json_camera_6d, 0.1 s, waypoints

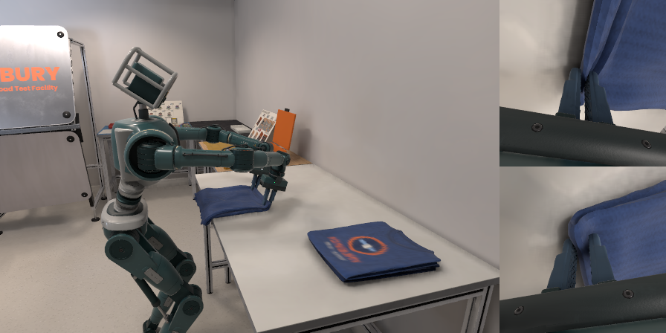R 77 162 1415, -29 94 19, -92 -21 -34, 16. L 23 106 1607, -28 94 19, -92 -20 -34, 7. Base. Camera 581, -1 -96 -28
{"right": {"position": [0.077, 0.162, 1.415], "rotation": [0.273, 0.276, -0.922, -0.917, -0.214, -0.336], "gripper": 0.016}, "left": {"position": [0.023, 0.106, 1.607], "rotation": [0.279, 0.273, -0.921, -0.919, -0.202, -0.338], "gripper": 0.007}, "base": [0.000, 0.000, 0.000]}

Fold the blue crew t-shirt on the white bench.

{"right": {"position": [0.077, 0.162, 1.416], "rotation": [0.272, 0.272, -0.923, -0.915, -0.223, -0.336], "gripper": 0.017}, "left": {"position": [0.023, 0.106, 1.607], "rotation": [0.278, 0.274, -0.921, -0.920, -0.200, -0.337], "gripper": 0.006}, "base": [0.000, 0.000, 0.000]}
